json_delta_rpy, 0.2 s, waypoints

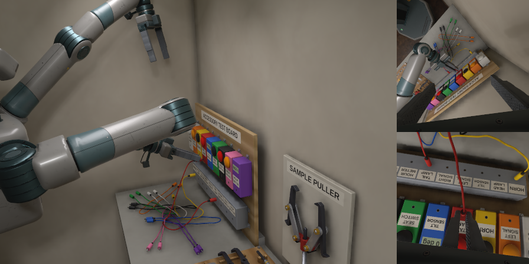R 732 -66 1080, 84 -31 -45, 34 94 0, 13. L 698 89 1485, 13 -19 -97, 82 57 0, 128. Base. Camera -49 -1100 1572, 59 76 -28, 78 -62 -6

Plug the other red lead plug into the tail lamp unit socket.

{"right": {"position": {"x": 11.6, "y": -5.3, "z": 0.1}, "grip": 0.00}, "left": {"position": {"x": -0.3, "y": -0.1, "z": 0.1}}}
